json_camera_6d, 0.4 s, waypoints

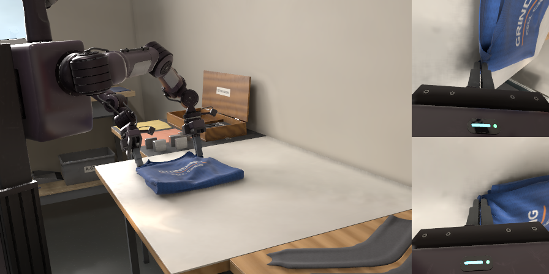R -25 61 1794, 18 98 -3, 36 -9 -93, 3. L -238 100 1716, 34 80 -49, 22 -57 -79, 2. Base. Camera 1307, -8 -97 -22
{"right": {"position": [-0.025, 0.061, 1.794], "rotation": [0.915, -0.160, 0.370, 0.359, -0.092, -0.929], "gripper": 0.003}, "left": {"position": [-0.238, 0.100, 1.716], "rotation": [0.917, -0.159, 0.366, 0.217, -0.572, -0.791], "gripper": 0.002}, "base": [0.000, 0.000, 0.000]}

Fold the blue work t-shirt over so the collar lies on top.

{"right": {"position": [-0.025, 0.061, 1.794], "rotation": [0.915, -0.158, 0.372, 0.361, -0.094, -0.928], "gripper": 0.022}, "left": {"position": [-0.237, 0.100, 1.716], "rotation": [0.917, -0.160, 0.366, 0.217, -0.569, -0.793], "gripper": 0.019}, "base": [0.000, 0.000, 0.000]}
